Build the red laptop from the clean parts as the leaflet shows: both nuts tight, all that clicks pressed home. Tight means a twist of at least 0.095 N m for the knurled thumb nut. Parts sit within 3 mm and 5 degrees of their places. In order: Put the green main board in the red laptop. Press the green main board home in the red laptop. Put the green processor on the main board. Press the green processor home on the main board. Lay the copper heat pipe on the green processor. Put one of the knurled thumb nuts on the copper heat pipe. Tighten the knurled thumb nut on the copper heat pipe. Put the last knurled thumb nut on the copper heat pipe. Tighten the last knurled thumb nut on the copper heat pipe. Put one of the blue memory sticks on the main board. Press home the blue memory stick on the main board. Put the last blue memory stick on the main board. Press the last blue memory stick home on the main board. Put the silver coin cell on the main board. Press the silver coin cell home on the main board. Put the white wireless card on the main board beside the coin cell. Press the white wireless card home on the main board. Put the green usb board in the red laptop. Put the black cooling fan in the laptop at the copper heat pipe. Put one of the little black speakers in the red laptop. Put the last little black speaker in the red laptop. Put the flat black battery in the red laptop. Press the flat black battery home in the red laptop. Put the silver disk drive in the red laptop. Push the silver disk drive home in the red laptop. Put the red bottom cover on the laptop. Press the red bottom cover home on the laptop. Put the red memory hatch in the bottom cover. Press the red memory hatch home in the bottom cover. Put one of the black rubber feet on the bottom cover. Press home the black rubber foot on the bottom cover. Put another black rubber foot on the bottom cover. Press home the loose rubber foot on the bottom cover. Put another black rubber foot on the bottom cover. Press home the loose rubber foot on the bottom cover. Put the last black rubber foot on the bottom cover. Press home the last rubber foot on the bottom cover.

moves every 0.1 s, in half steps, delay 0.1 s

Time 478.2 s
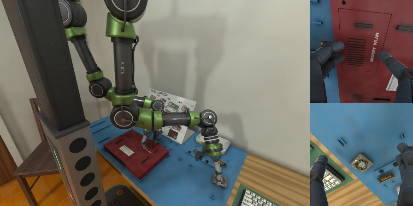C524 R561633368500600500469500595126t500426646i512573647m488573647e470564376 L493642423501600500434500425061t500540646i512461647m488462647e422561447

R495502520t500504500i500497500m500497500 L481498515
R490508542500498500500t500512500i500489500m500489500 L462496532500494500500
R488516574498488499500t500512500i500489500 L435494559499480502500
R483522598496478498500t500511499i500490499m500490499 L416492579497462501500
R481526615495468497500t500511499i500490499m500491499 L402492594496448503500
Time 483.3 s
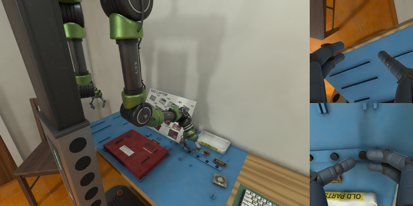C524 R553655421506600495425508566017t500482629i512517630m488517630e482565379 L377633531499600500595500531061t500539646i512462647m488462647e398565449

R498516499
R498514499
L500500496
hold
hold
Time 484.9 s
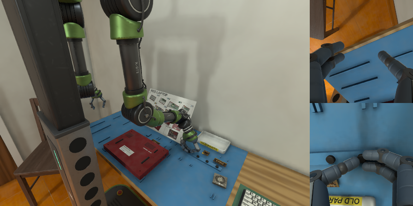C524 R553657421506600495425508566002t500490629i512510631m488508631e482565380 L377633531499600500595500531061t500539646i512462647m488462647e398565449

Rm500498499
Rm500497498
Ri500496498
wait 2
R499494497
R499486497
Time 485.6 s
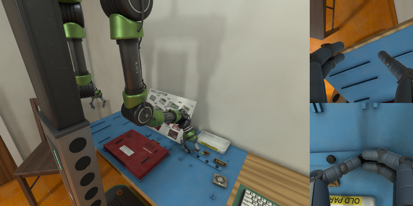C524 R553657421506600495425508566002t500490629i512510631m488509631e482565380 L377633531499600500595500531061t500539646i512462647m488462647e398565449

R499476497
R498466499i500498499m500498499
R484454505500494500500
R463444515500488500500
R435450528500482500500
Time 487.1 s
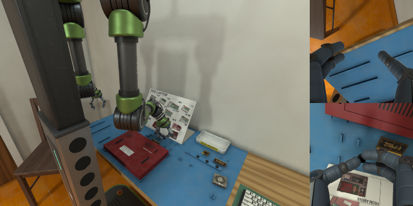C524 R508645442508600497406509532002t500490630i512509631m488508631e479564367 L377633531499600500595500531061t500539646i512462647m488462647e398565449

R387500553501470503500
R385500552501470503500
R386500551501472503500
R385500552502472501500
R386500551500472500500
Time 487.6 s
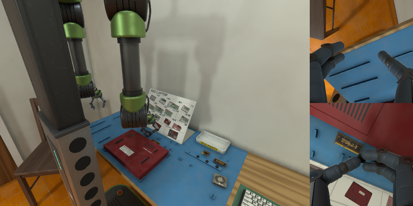C524 R487645452508600499401508513002t500490630i512509631m488508630e480565375 L377633531499600500595500531061t500539646i512462647m488462647e398565449

R387500553499474502500
R388500552499476502500
R396500547501480503500
R412500539501486503500m500498499
R435502528m500497499
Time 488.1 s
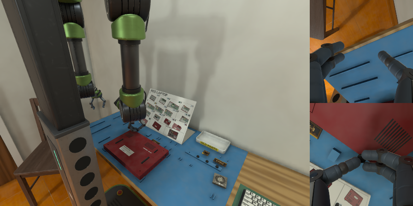C524 R465645463509600500400509496002t500490630i512509631m488508630e475564388 L377633531499600500595500531061t500539646i512462647m488462647e398565449

R459504515t500503498i500498499m500498499
R481504506
R493502501
hold
hold
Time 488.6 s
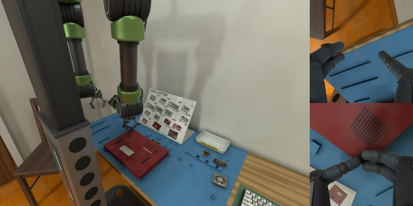C524 R458646466508600500400508494002t500490630i512509631m488509631e472564391 L377633531500600500595500531061t500539646i512462647m488462647e398565449

R498502499
R498504499
R500508500
R500510500
R501512498
R501512498
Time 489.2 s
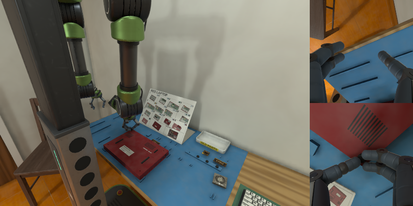C524 R458647466508600500400508494002t500490630i512509631m488509631e472563392 L377633531500600500595500531061t500539646i512462647m488462647e398565449

hold
R499506497
hold
hold
Rt500504498
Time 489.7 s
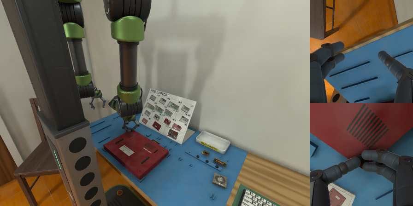C524 R458649466508600500400508494002t500490629i512509631m488508631e472563393 L377633531500600500595500531061t500539646i512462647m488462647e398565449

Ri500497499
hold
hold
Rt500502499i500499499m500499499
Rt500500499i500500499m500500501
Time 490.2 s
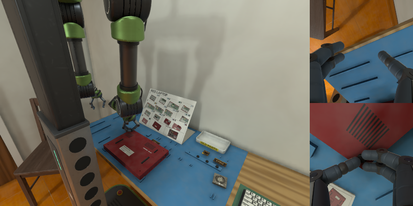C524 R458649466508600500400508494002t500490629i512509631m488509631e472563393 L377633531500600500595500531061t500539646i512462647m488462647e398565449

Rt500498500i500502500m500502500
Rt500497500i500503500m500503500
Rt500496500i500505500m500505499
Rt500496500m500505500
hold
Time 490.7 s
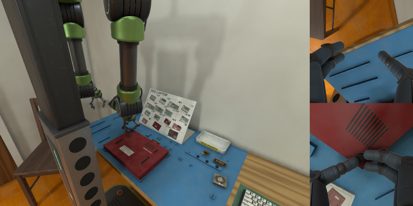C524 R458649466508600500400508494010t500486629i512514631m488513630e472563393 L377633531500600500595500531061t500539646i512462647m488462647e398565449

hold
R501496498
R501488498
R499484497500500504500
R496486498499500515500
R493492496498500526500
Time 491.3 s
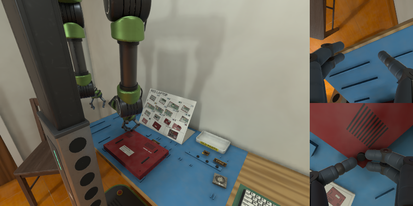C524 R458648466506600500400506494013t500484629i512515631m488515631e472563392 L377633531500600500595500531061t500539646i512462647m488462647e398565449

R490494497499500533500
R491496496500500536500
R490494497500500536500
R491498496499500529500
R495504497499500520500
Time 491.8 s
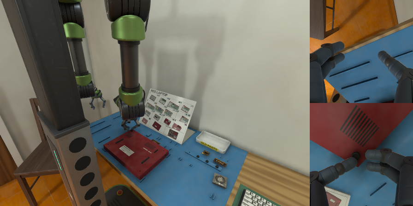C524 R455647466484599499402484494013t500484629i512515631m488515631e476564387 L377633531500600500595500531061t500539646i512462647m488462647e398565449

R497514496
R499522497
R499526497
R499530497
R499530497t500497503
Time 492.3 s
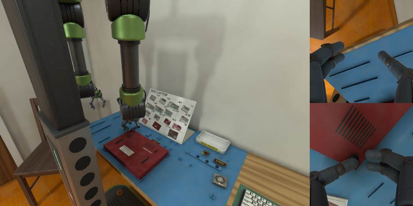C524 R455649466478597499403478494009t500488625i512515631m488515631e476564388 L377633531499600500595500531061t500539646i512462647m488462647e398565449

R497528496t500495506
R497524496t500492508
R497522496t500490510
Rt500488511
R493520496t500486512
R491510496t500484513
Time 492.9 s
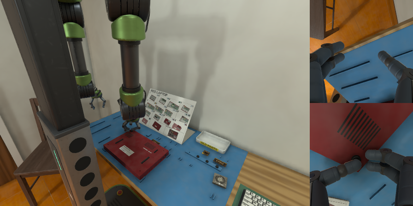C524 R455650466478598499403478494006t500491623i512515631m488515631e476564388 L377633531499600501595500531061t500539646i512462647m488462647e398565449

R493494496t500483514
R495478497t500482514
R497466496t500483512
R502466496t500485508
hold
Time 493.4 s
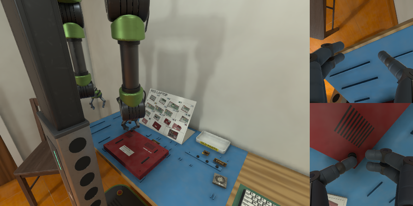C524 R454645466478598499403478494023t500475637i512515631m488515631e476565386 L377633531500600500595500531061t500539646i512462647m488462647e398565449

Rt500503497
R502494496t500510493
Rt500511493
hold
R502500496t500501498i500502500m500502500
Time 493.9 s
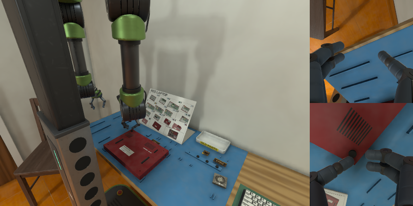C524 R455644466478597499403478494015t500482631i512515631m488515631e477564386 L377633531500600500595500531061t500539646i512462647m488462647e398565449

R517500488
R538500477501502498500i500502500
R568500462502506496500
R591500451501512494500
R609502442499518493500
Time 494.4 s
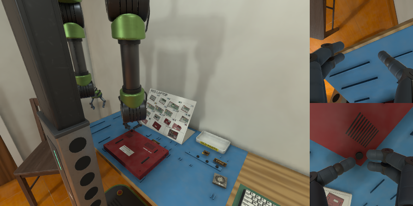C524 R462644462479598500402479496018t500482630i512517631m488517631e479565379 L377633532500600500595500531061t500539646i512462647m488462647e398565449

R615500439500522491500
R619500436500524491500
R619500436499526488500
R619502436499526488500
R620502437497528487500
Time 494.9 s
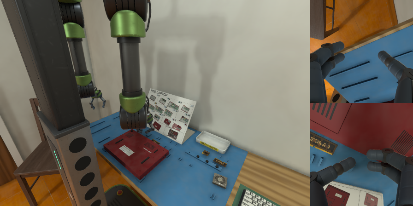C524 R485644451484599502402484512018t500482630i512517631m488517631e480564367 L377633531500600500595500531061t500539646i512462647m488462647e398565449

R620502437497528487500
R620502437497530487500
R619502436497530487500
R619502436497530487500
R620500437495528487500
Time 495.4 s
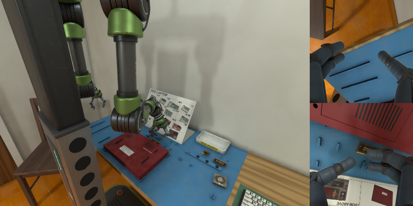C524 R510644438492600503406491532018t500482630i512517631m488517631e475564362 L377633531500600500595500531061t500539646i512462647m488462647e398565449

R620500437495528487500
R622500438495528488500
R622502438495528488500
R622502438492528489500
R622502438492526489500
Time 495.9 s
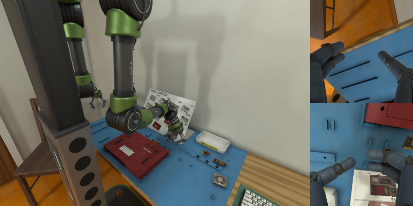C524 R535645425499600501413499550018t500482630i512517631m488517631e472564368 L377633531500600500595500531061t500539646i512462647m488462647e398565449

R621502439494526490500
R619508440494524490500
R604522447495520491500
R584538457495516493500
R554542473
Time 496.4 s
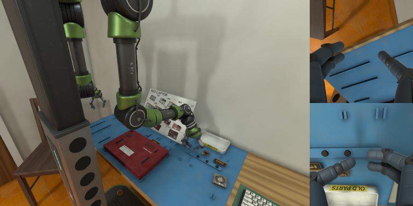C524 R560648413505600496424506564018t500482630i512517631m488517631e479565377 L377633531500600500595500531061t500539646i512462647m488462647e398565449

R527538486
R509524495
hold
hold
hold
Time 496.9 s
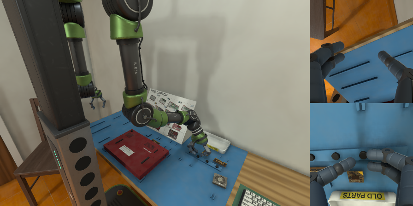C524 R564653411506600495425508566018t500482630i512517631m488517631e483565379 L377633531499600500595500531061t500539646i512462647m488462647e398565449

hold
R500504500
R501510503502502501500
R501516503
R501518503
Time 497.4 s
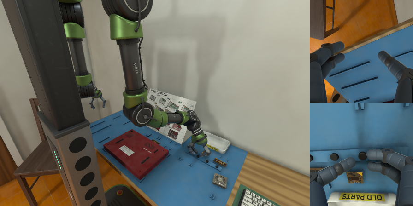C524 R564655412506600495426508566018t500482630i512517631m488517631e484565380 L377633531499600500595500531061t500539646i512462647m488462647e398565449

R500518500
R499514497
hold
hold
hold
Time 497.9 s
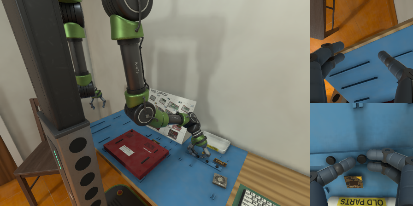C524 R564657412506600495426507567018t500482630i512517631m488517631e485565381 L377633531499600500595500531061t500539646i512462647m488462647e398565449

Rt500505500i500496500m500496500
Ri500495500m500495500
Rt500505500i500495500m500495500
Rt500505500i500495500m500495500
Rt500505500i500495500m500495500
Rt500501500i500495500m500499500
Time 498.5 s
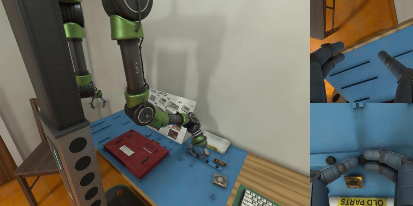C524 R564657412506600495426507567006t500488630i512511631m488511631e485565381 L377633531499600500595500531061t500539646i512462647m488462647e398565449

Rt500502498i500498498m500498498
Rt500504496i500497497m500497497
Rt500503497i500499498m500498498
Rt500502499
Ri500498499
